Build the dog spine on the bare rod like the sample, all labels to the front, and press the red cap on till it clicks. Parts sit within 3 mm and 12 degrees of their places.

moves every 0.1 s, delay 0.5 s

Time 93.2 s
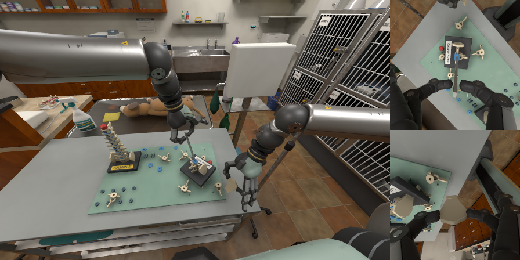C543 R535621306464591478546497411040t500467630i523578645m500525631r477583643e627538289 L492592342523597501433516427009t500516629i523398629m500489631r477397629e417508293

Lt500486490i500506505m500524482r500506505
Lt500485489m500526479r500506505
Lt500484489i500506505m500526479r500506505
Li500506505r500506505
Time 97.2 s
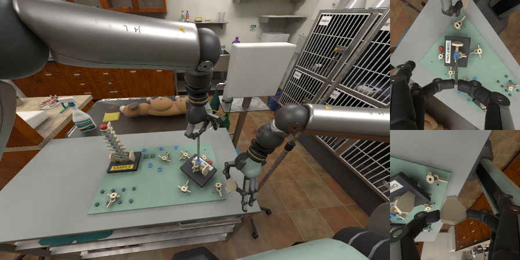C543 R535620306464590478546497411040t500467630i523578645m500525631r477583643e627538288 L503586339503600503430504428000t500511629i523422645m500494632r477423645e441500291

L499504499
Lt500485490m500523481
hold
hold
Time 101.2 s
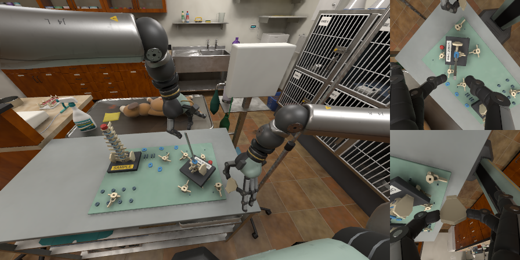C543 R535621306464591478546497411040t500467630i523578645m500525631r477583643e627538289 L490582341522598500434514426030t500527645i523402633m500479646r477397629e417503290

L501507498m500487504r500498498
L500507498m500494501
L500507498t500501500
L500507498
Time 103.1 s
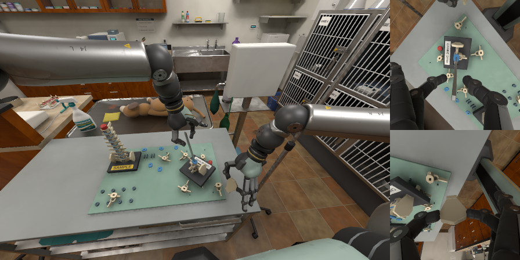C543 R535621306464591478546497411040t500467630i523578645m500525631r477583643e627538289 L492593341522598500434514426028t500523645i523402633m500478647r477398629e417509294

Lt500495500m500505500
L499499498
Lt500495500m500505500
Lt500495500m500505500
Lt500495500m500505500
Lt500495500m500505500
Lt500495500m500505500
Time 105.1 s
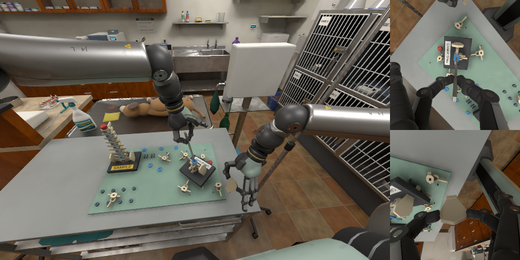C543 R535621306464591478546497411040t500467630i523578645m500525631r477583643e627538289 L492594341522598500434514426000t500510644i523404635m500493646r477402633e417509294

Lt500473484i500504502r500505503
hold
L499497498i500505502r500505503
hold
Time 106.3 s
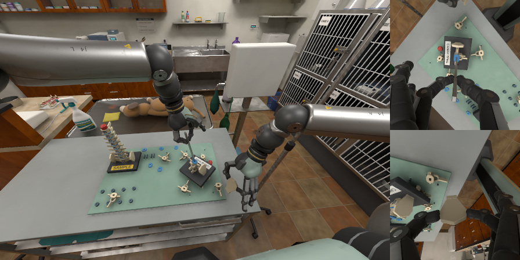C543 R535621306464590478546497411040t500467630i523578645m500525631r477583643e627538288 L492593341522598500434514426000t500510644i523420644m500493646r477417643e417509294

L505494497501500504500
L506494496500500503500
L507491496500501503500
L507491497501501504500
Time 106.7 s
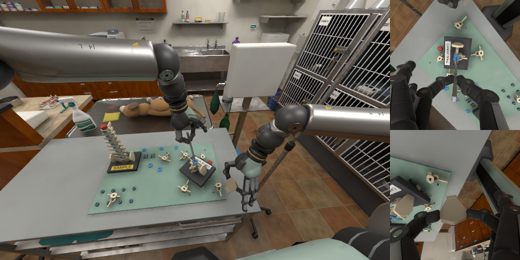C543 R535621306464591478546497411040t500467630i523578645m500525631r477583643e627538288 L494593341518598500434512426000t500510644i523423645m500493646r477420644e422507294

L507492497501500504500
L507493496501500504500
L506493497501501504500
L505494497501501503500
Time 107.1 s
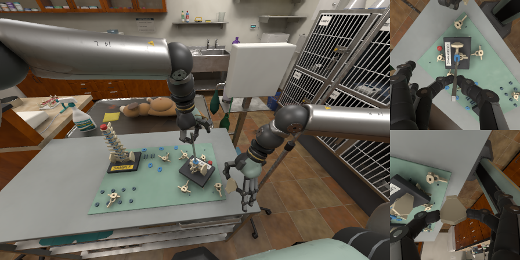C543 R535621306464591478546497411040t500467630i523578645m500525631r477583643e627538288 L498593340512599501433509426000t500510644i523423645m500493646r477422645e428506294

L504494497501500502500
L502495497500500501500
hold
hold
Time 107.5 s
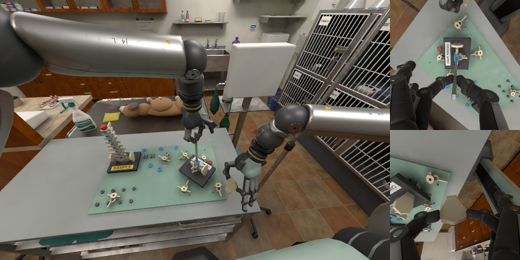C543 R535621306464590478546497411040t500467630i523578645m500525631r477583643e627538288 L501591339506600502432506426000t500510644i523423645m500493646r477422645e436504293

L498495498
L498494498m500540470
L499493498
L499491497
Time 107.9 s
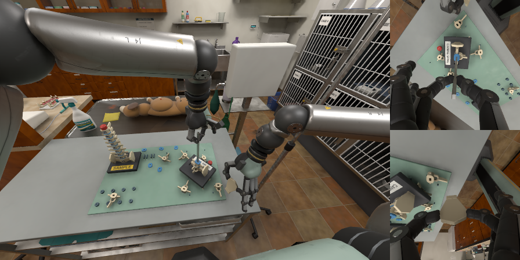C543 R535621306464591478546497411040t500467630i523578645m500525631r477583643e626538288 L503591339503600503432504427000t500509644i523423645m500493646r477422645e440503293

L499491497
L499492498
hold
hold
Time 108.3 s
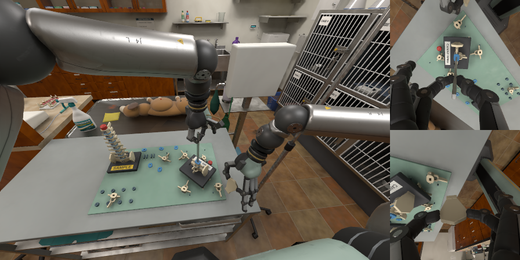C543 R535621306464590478546497411040t500467630i523578645m500525631r477583643e627538288 L503591339503600502432504427000t500509644i523423645m500493646r477422645e440503293

hold
L494495498500500498500
L490495498500499496500
L487496499499499495500
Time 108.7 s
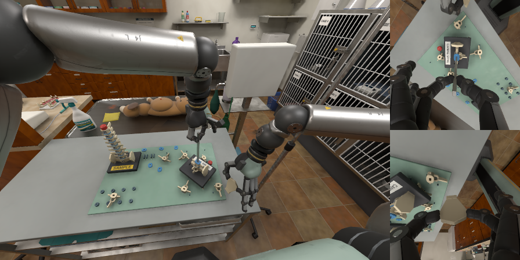C543 R535621306464590478546497411040t500467630i523578645m500525631r477583643e627538288 L503590339503600502432504427000t500509644i523423645m500493646r477422645e440503293

L487496499499500495500
L488496500499500494500
L488497500499500494500
L488497500500499495500
L488497499500499495500e483504498
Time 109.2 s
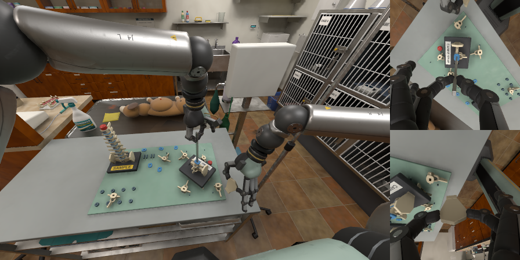C543 R535621306464590478546497411040t500467630i523578645m500525631r477583643e626538288 L501590339506600502432506427000t500509644i523423645m500493646r477422645e436503293

L488497499499500495500e484504498
L489498499499500495500e486505499
L493497499e492503500
Le499500500
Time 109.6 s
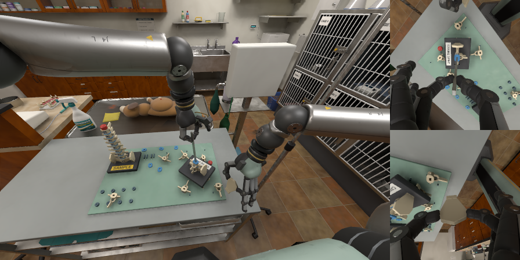C543 R535621306464590478546497411040t500467630i523578645m500525631r477583643e627538288 L497590340514599501433510426000t500509644i523423645m500493646r477422645e426506294

hold
L500496498
hold
hold
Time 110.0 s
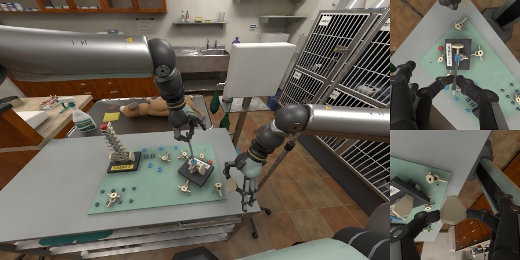C543 R535620306464590478546497411040t500467630i523578645m500525631r477583643e627538288 L493591341521598500435514425000t500509644i523423645m500493646r477422645e418507293

hold
L499496497
hold
hold
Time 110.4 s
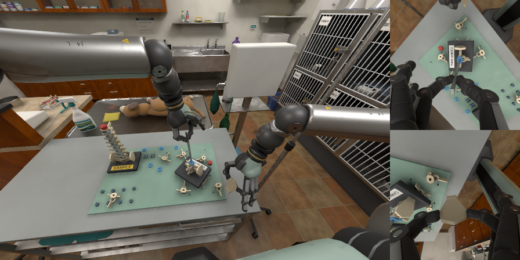C543 R535621306464590478546497411040t500467630i523578645m500525631r477583643e627538288 L492591341522598500435514425000t500509644i523423645m500493646r477422645e417508293

hold
hold
L499500498t500482490m500534479
Lt500497501i500501501m500516494r500501501
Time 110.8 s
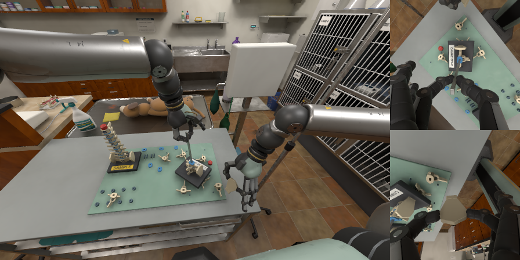C543 R535621306464591478546497411040t500467630i523578645m500525631r477583643e627538288 L492591341522598500435514425000t500509644i523423645m500493646r477422645e417508293

Lt500530508i500502501m500480506r500502501
Lt500557504i500503501m500444503r500503501
Lt500557500i500503501m500441501r500503501
Lt500540497m500452496
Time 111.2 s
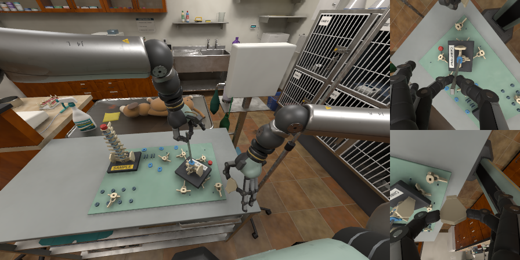C543 R535621306464591478546497411040t500467630i523578645m500525631r477583643e627538288 L492591341522598500435514425000t500509644i523423645m500493646r477422645e417508293

Lt500524494m500475494
Lt500514496m500487496
Lt500510496
R505498500 L504495493t500508497
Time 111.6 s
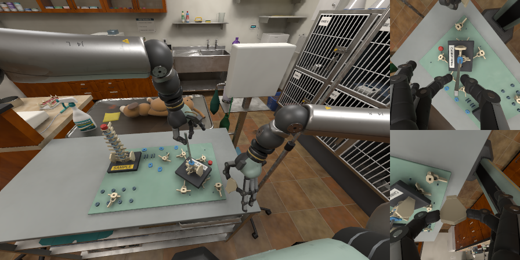C543 R535621306464591478546497411040t500467630i523578645m500525631r477583643e627538289 L492591341522598500435514425033t500528651i523424646m500478652r477424646e417508293

R515498504 L513488485t500504498
R523497507 L519492479501500502500t500502499
R526497507 L520509478502499504500
R525497508 L517525483503497506500m500499500e519504507
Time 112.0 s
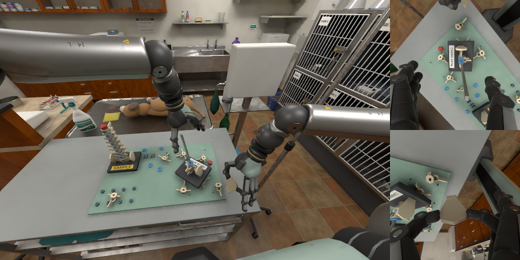C543 R535621306464591478546497411040t500467630i523578645m500525631r477583643e627538289 L492591341522598500435514425122t500569647i523426646m500429648r477426646e417508293

R522497508 L510535490504497507500e522507509
R515498506 L506540494504497507500e523512511
R506499501 L505542495504497507500e524516513
L504541495504497507500e525517512
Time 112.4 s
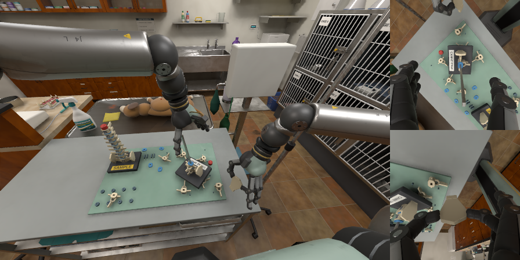C543 R541620308464591478546497411040t500467630i523578645m500525631r477583643e630540284 L497588336521598500435514425126t500576645i523426646m500427647r477426646e420506293

L504540495504497507500e527518511
L504541495504497506500e528520510
L504541497504498506500
L500538500503498505500
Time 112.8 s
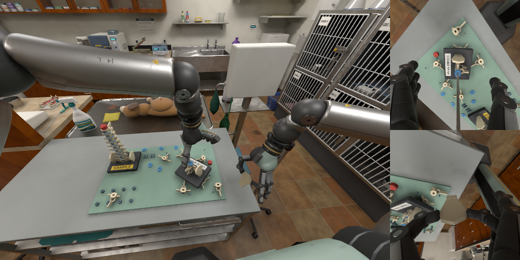C543 R551619312464590478546497411040t500467630i523578645m500525631r477583643e633542279 L502603331511599506437512423126t500576645i523426646m500426647r477426646e428509297

L495532504
L493521505
hold
L498500499
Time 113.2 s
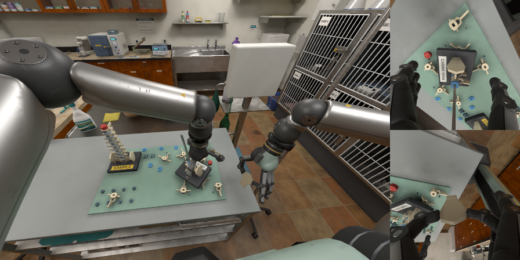C543 R551620312464591478546496411040t500467630i523578645m500525631r477583643e633542279 L504621330500599512440510421126t500576645i523426646m500426647r477426646e440517301

hold
R500499499
hold
hold
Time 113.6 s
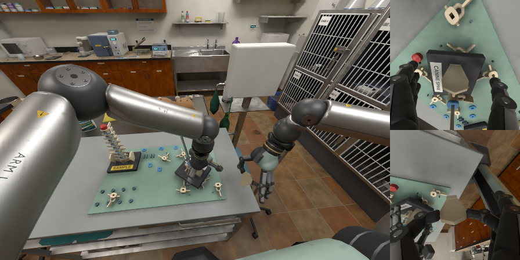C543 R551620312464591478546496411040t500467630i523578645m500525631r477583643e633542279 L503636331495599514441509420126t500576645i523426646m500426647r477426646e445526304

L499500500
R499499499 L499499500
R499499499 L499499499
hold
